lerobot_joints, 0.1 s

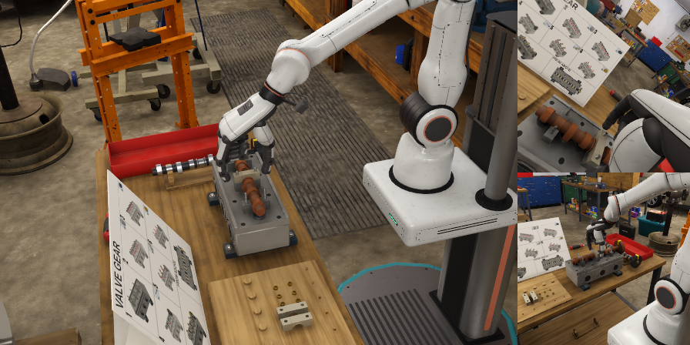R joints 4 -12 130 -2 29 -16, 540 -4 155, 0 -1 -100, 100 0 0, 51, tips 21 16 177, 21 116 178, 9 62 105, -14 57 94, -30 56 84. Torso joints 472. Base. Camera 758 1172 958, -17 -81 -56, -97 24 -5
{"j1.pos": 4.1, "j2.pos": -11.5, "j3.pos": 129.8, "j4.pos": -1.8, "j5.pos": 29.0, "j6.pos": -16.1, "grip.pos": 37, "thumb_x.pos": 21.1, "thumb_y.pos": 16.4, "thumb_z.pos": 176.6, "index_x.pos": 21.5, "index_y.pos": 115.7, "index_z.pos": 178.0, "middle_x.pos": 8.9, "middle_y.pos": 61.6, "middle_z.pos": 105.0, "ring_x.pos": -13.9, "ring_y.pos": 57.1, "ring_z.pos": 93.8, "little_x.pos": -30.1, "little_y.pos": 55.8, "little_z.pos": 84.2, "t1.pos": 472.2, "forward.pos": 0.0, "left.pos": 0.0, "turn_left.pos": 0.0}

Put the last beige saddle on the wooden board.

{"j1.pos": 3.9, "j2.pos": -11.5, "j3.pos": 129.8, "j4.pos": -2.1, "j5.pos": 28.9, "j6.pos": -15.7, "grip.pos": 37, "thumb_x.pos": 21.2, "thumb_y.pos": 16.5, "thumb_z.pos": 176.6, "index_x.pos": 21.5, "index_y.pos": 115.5, "index_z.pos": 178.0, "middle_x.pos": 8.9, "middle_y.pos": 61.8, "middle_z.pos": 104.8, "ring_x.pos": -13.9, "ring_y.pos": 57.1, "ring_z.pos": 93.9, "little_x.pos": -30.5, "little_y.pos": 55.8, "little_z.pos": 83.8, "t1.pos": 472.2, "forward.pos": 0.0, "left.pos": 0.0, "turn_left.pos": 0.0}
